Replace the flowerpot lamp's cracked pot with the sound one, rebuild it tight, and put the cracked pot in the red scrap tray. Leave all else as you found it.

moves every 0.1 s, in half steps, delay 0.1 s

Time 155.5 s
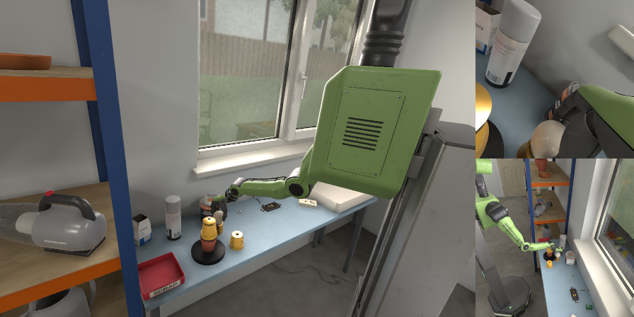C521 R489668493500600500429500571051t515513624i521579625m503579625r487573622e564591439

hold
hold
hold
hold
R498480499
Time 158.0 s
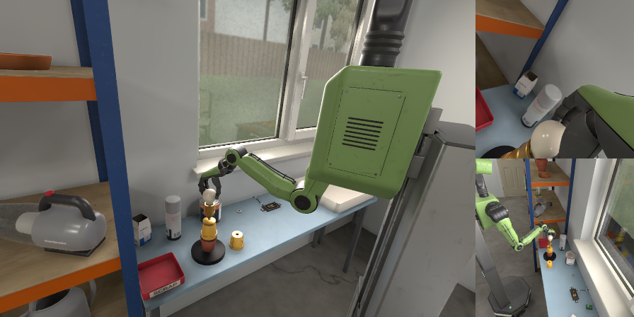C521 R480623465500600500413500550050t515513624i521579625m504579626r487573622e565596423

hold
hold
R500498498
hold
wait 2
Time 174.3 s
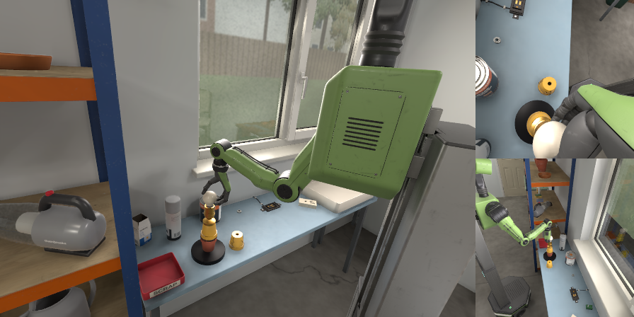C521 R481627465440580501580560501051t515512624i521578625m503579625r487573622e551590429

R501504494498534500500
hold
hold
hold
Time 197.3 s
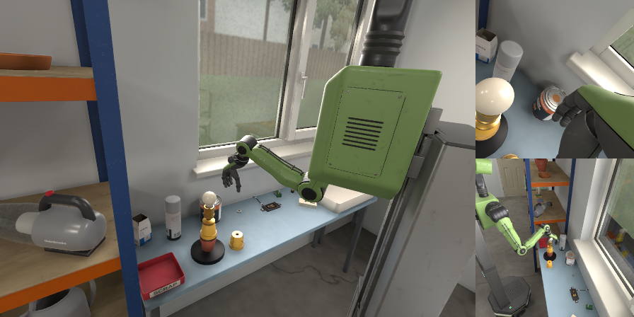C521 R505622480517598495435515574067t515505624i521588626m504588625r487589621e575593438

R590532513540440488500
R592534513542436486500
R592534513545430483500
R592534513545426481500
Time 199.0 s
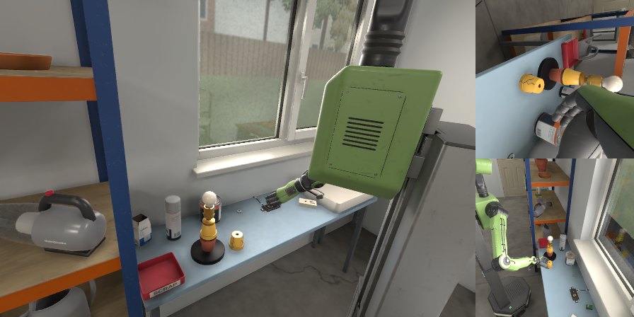C521 R556640491472562573419526447067t515505624i521588626m504588625r487589621e642556454

B497500525
R498498499 B496500540
B495500551
B494500561
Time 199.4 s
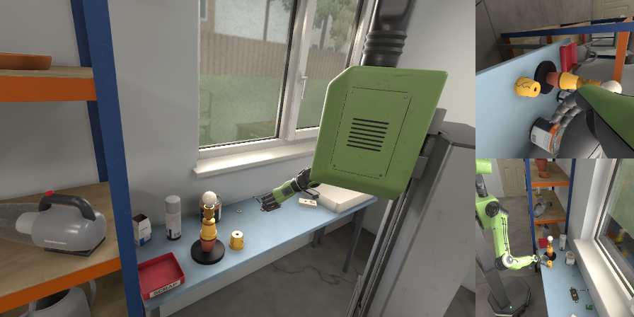C521 R549640489467562571423526442067t515505624i521588626m504588625r487589621e637556458

B493500569
B492499574
R500498498 B492499577
B492499576
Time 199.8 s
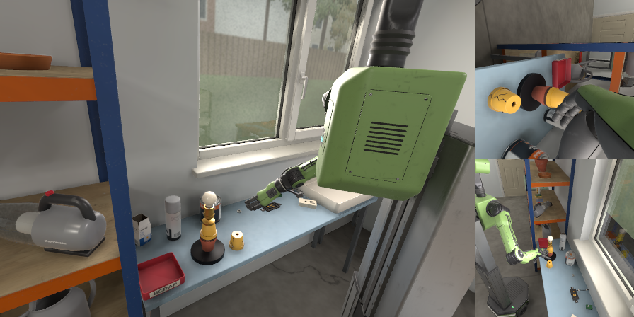C521 R528640480454562564436526428067t515505624i521588626m504588625r487589621e621556467

B493499573
B493500567
B494500560
B495500550
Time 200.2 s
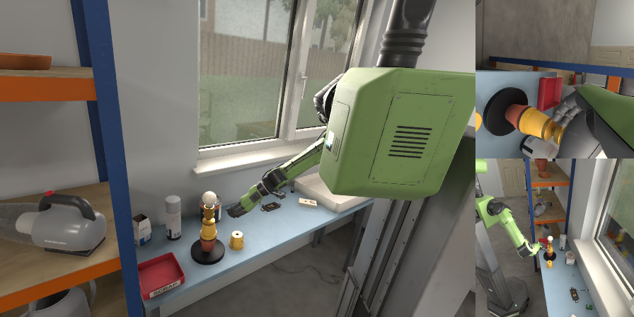C521 R507640465442562552453526416067t515505624i521588626m504588625r487589621e601556472

B496500538
R500500502 B497500525
B499500511
R502502501
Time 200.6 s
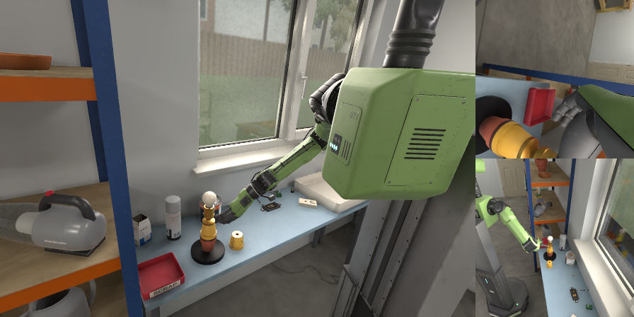C521 R497640455436562545463526411067t515505624i521588626m504588625r487589621e589556474

hold
hold
hold
R489502507499494506500t500503500i500497500m500497500r500496500
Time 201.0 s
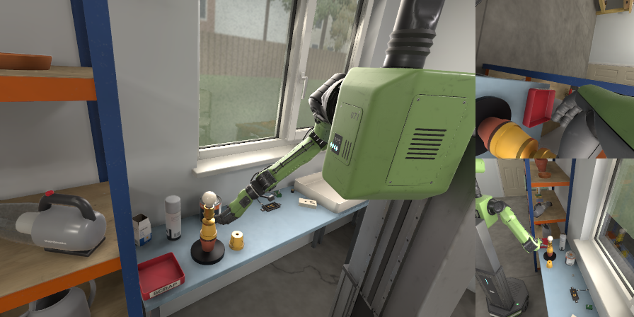C521 R497640455436562545464526411067t515505624i521588626m504588625r487589621e589556473

R479506515497488515500i500499500m500499500r500495500
R468508522497486523500t500508500i500496500m500498500
R462510524498490527500t500501500i500499500
R459510524500498525500t500505500i500497500m500498500
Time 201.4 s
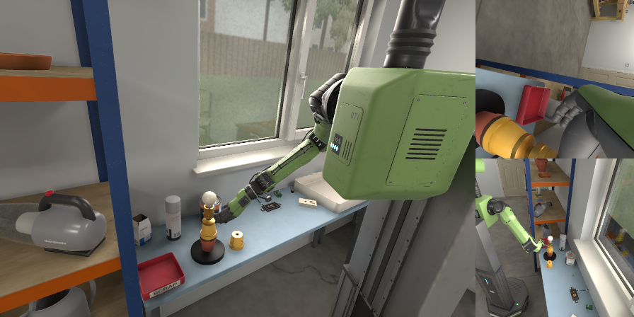C521 R493641458427556539467522408062t515509624i521586626m504586625r487585621e588558472

R454508523503504520500t500499500m500497500
R457506519503506514500t500503500m500499500
R466506514502508510500t500499500m500499500
R482504509
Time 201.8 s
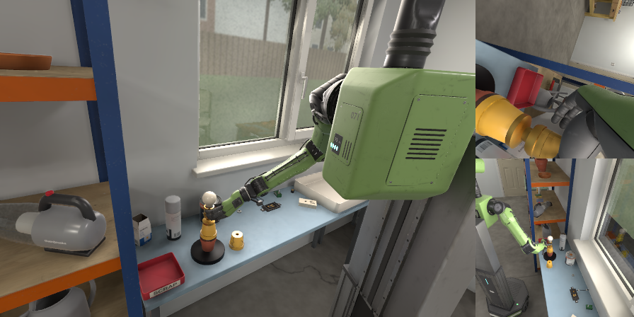C521 R484642463420544540464517408057t515511624i521583626m504584625r487584621e585567467

R493502504
hold
hold
Rt500504500i500496500m500496500r500496500
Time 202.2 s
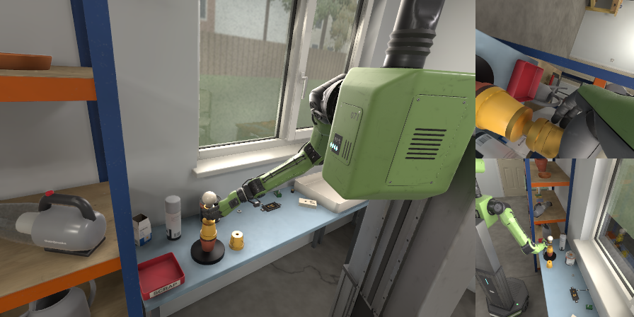C521 R481642464420542542461517409057t515511624i521583626m504584625r487584621e584569465

Rt500505500i500495500m500495500r500495500
R500502500m500495500r500495500
Rt500504500i500495500m500495500r500495500
Rt500504500i500495500m500495500r500495500
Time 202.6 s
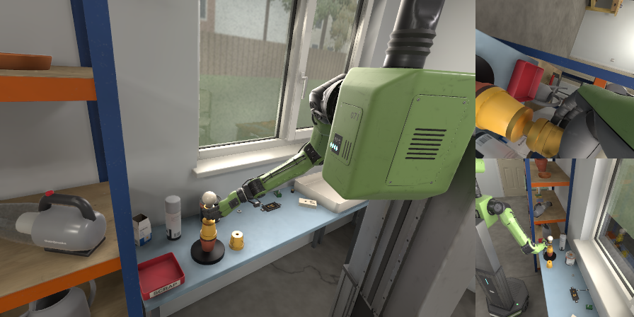C521 R481642464420542542461517409049t515515624i521579626m504579625r487579621e584569465

Rt500504500i500500499m500495500r500495500
R500502500t500504500i500501500m500495500r500495500
R500502502500502500500t500504500i500501500m500495500r500495500
R500502502t500504500m500500499r500496500
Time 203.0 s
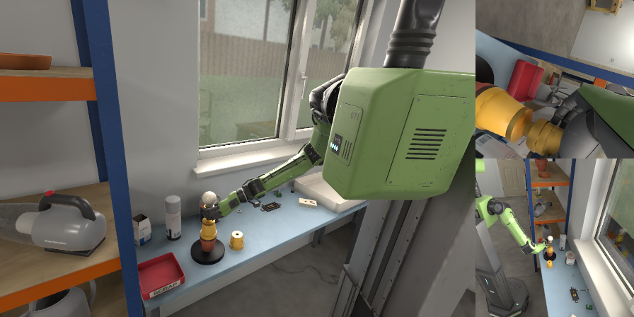C521 R481643464420542542461517409042t515519625i521579625m504574626r488573621e584569465

R500504502t500506499i500496500m500498499r500498500
R500504502500502498500t502520495i500488498m500493498r500498500
R500504500500504498500t503532489i499480496m500488497r500496499
R500504500498508492500t504535488i499479496m501488497r501495499
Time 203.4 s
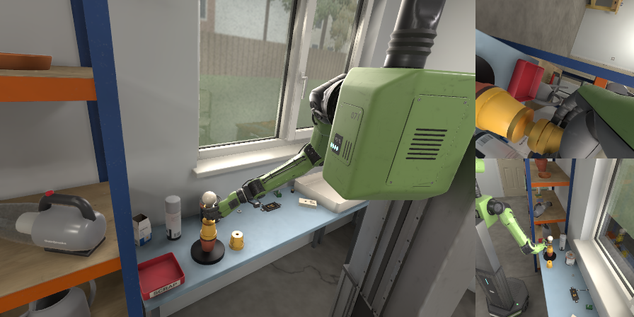C521 R481643464420542543460517410039t515522624i521577625m504574625r487571621e584570465

R500502500495514487500t504535487i500479495m501487496r501494499
R498500499491522482500
R498500499489528480500
R498500499489532480500t504536487m501488497
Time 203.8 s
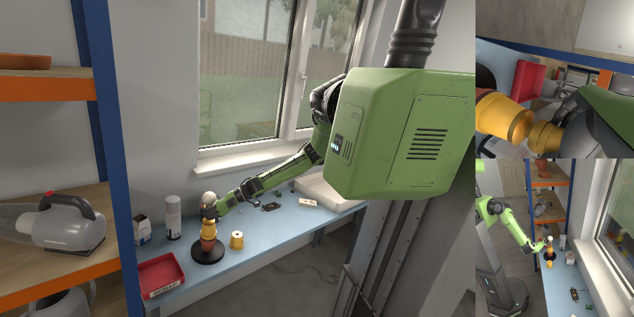C521 R481643464430551550451517414037t515522624i521576625m504573624r488569621e584569465

R498502499489534482500
R498502499488536484500
R498502500488536486500
R498502500488536486500
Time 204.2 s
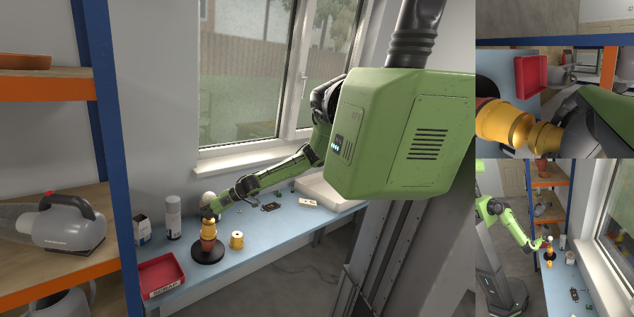C521 R481643464450563559434517427037t515521624i521576625m504573624r488568621e582571464

R498504500489534488500
R498504500489532490500
R498504500489532490500
R498504500490532492500
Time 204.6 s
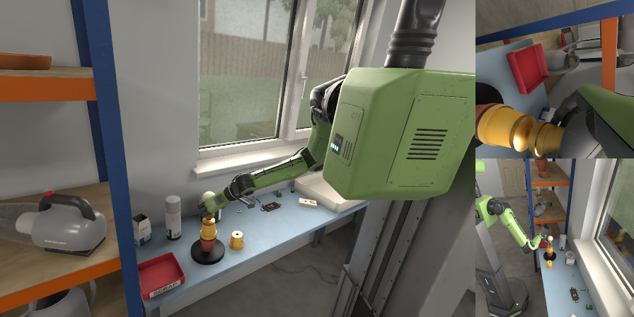C521 R480643464469571563420516443038t514522624i521575625m504573625r488567621e580574461

R498504500490530492500
R498504500492528494500
R500504500492524494500t507537487i499481496r500498500
R500504500493522496500
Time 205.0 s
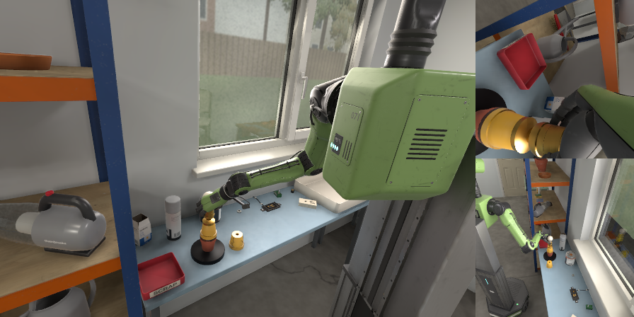C521 R480643464484576563411516458037t513522624i521575625m504573625r488567621e576577459

R500504502495518495500
Rt508537486r499500500
R502506500499506496500
hold
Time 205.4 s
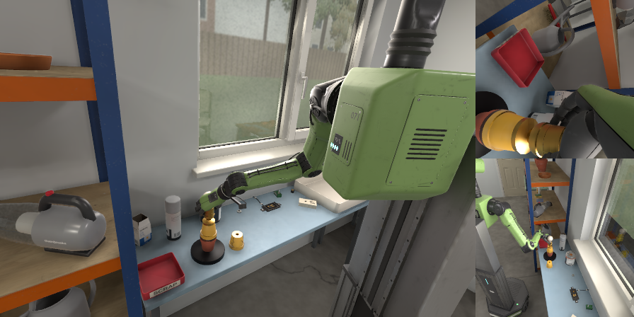C521 R480643464491578562407516466037t513522624i521575625m504573625r487567621e575579457

R502504501
Rt507528491i499485497m500491498r501499500
R502504501501500498500t502510498i500495499m500497499r501500500
R502502501501498498500t500499500i500501500m500501500r500501500
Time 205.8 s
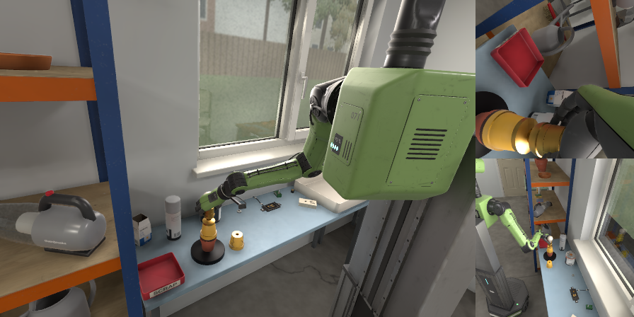C521 R480643464491578562407516467038t513522624i521576625m504573625r487567621e574579457

R502500501504496499500t500498500i500502500m500502500r499503500
R502498500504492499500t500497500i500503500m500503500r499504500
R501496496504492501500t500496500i500503500m500504500r500505500
R502494491502492501500t501487500i500512500m501512500r500514500
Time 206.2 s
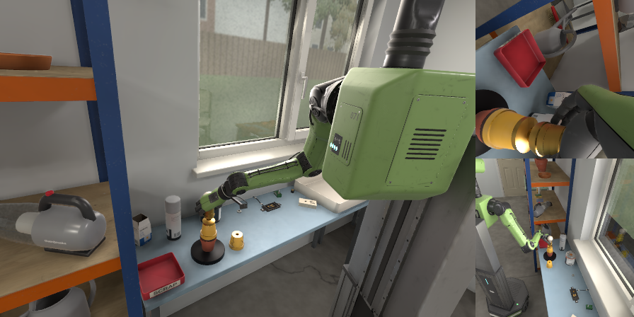C521 R480643464489577563409517463044t513519624i521579625m503576625r487571621e575578458

R505496478498498500500t501484500i500514500m501514500r501519500
R509498463492502500500t502488500i500509500m500510500
R514500447487506499500i500501500m500504500
R518502440485508499500t501499500
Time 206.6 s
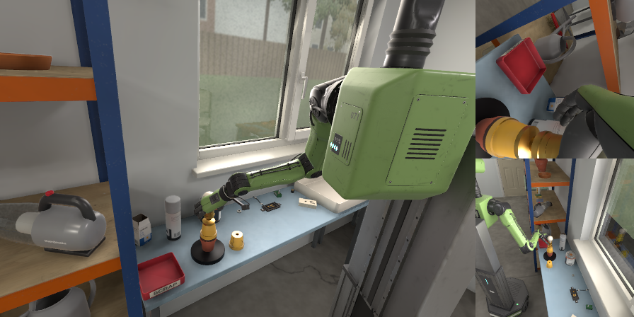C521 R482642458488579560409516461071t514504624i521592625m504589625r488589622e577579456

R521504435482510500500
R529508440479512499500
R541520463477518499500
R553530491478522501500
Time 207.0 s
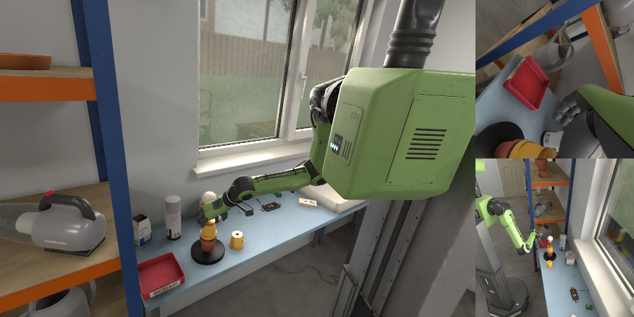C521 R487644445493587550406511467071t515504624i521590625m504590625r488590621e581583450

R562540520476526502500
R569546537476530502500
R572548544473532500500
R571548547473534500500
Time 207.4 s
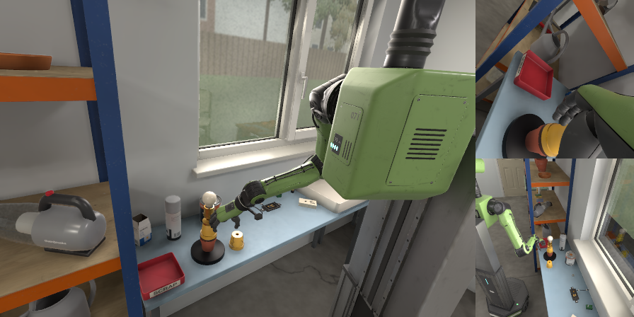C521 R501653449501594534401506485071t515504624i521590625m504590625r488590621e589578454

R561550555474536502500
R548552560474540504500
R529552569479542505500
R514552573481542507500
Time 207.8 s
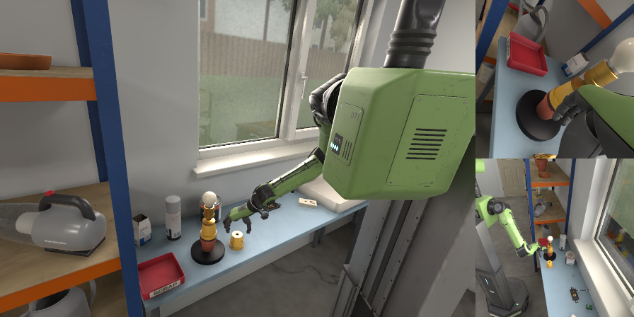C521 R513664460505599514401503512071t515504624i521590625m504590625r488590621e593571460

R500548574485542508500
R492544570487540507500
R491534556491532506500
R492524537493522506500
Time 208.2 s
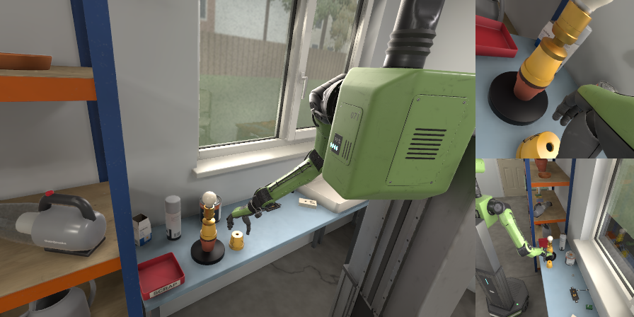C521 R514674475502600502408501540071t515504624i521590625m504590625r488590621e588573459

R495512520497512503500
hold
hold
hold
hold
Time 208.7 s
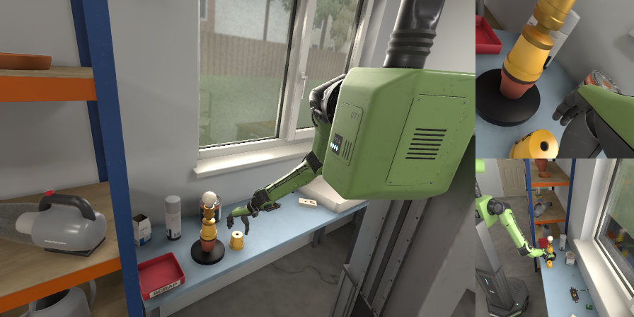C521 R513676478500600500412500547071t515504624i521590625m504590625r488590621e585575458

hold
R499500502
hold
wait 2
R500518498500500500500t500504500i500497500m500499500r500497500
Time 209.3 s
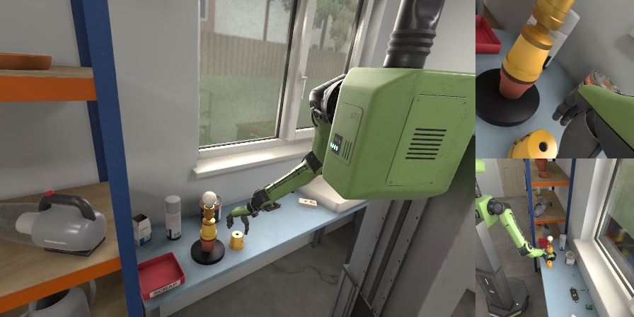C521 R513676479500600500412500547071t515504624i521590625m504590625r488590621e585576458

R500538498t501516500i500491500m500495500
R499546496500502500500t500506500i500496500m500498500
R498540499t501518499i500489500m500493500
R500524498t499493500i500503500m500501500
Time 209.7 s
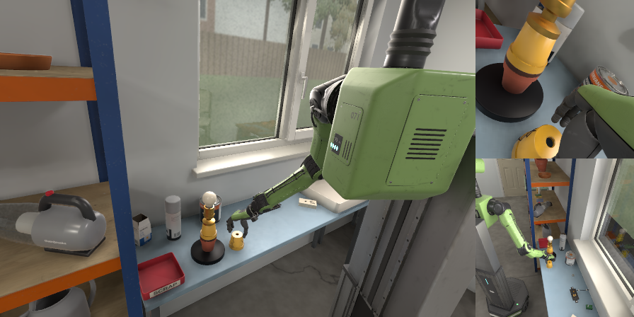C521 R513682478500600500412500547056t516514625i521583625m504586625r488588621e582580454

R500508500m500501500
Rt500489500i500505500
Rt500495500
Rt500504500i500495500m500496500r500496500
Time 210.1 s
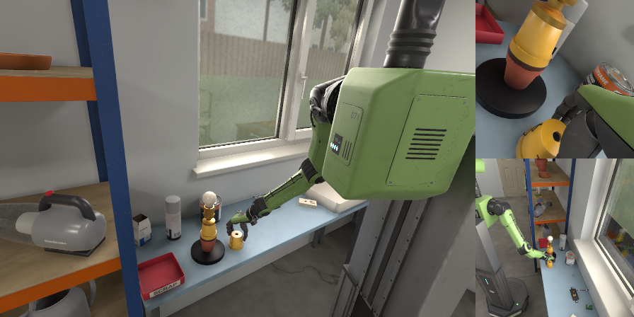C521 R512685478500600500412500548063t515508625i521586625m504587625r488587621e579582452

Rt500504500i500495500m500495500r500495500
Rt500504500i500495500m500495500r500495500
Rt500504500i500495500m500495500r500495500
R500500500i500495500m500495500r500495500
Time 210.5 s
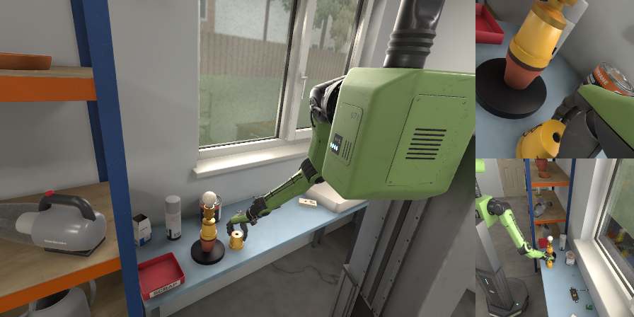C521 R512685478500600500412500548057t515510625i521582625m504582625r488583621e579582452

Rt500504500i500495500m500495500r500495500
Rt500499500i499500500m500495500r500495500
Rt500502500i500499500m499500500r500495500
Rt501509499i500496499m500499499
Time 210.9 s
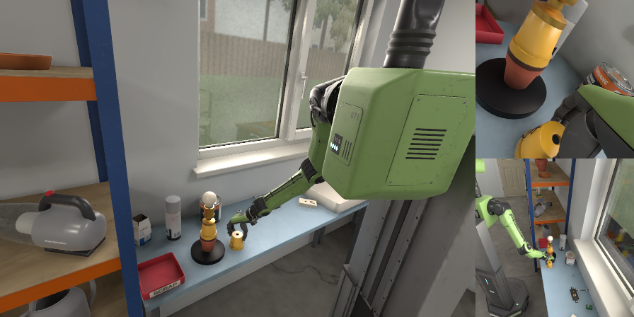C521 R512685478500600500412500548052t515511625i521579625m504578625r488577622e579582452

Rt501515498i500492499m500498499
R500498500t501515498
R500484500t500515498i500490499m500494499r500498500
R500470500i500489499
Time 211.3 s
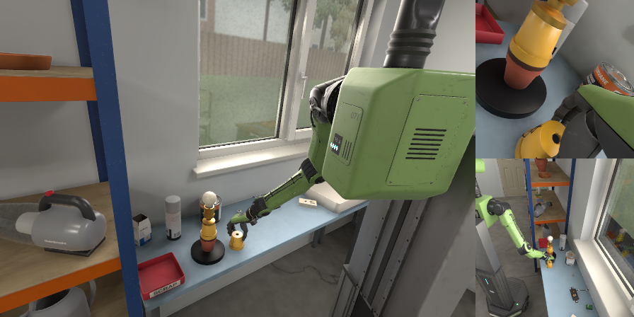C521 R512685478500600500412500548049t515514624i521579625m504578625r488574622e580582452

R500464500500498500500
R500466500
R500480500
hold
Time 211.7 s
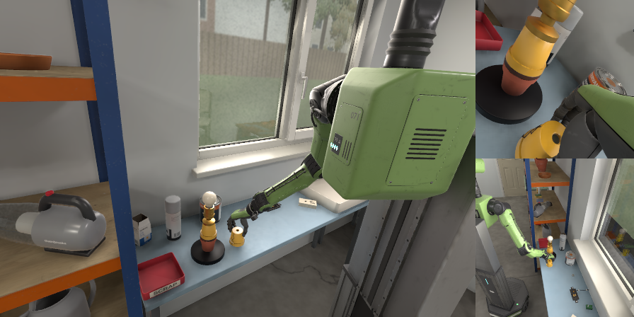C521 R512679478500600500412500547049t515514624i522578625m504578625r488572621e584578456

hold
R502496481500494500500
R503492460500486500500
R505490437500480500500
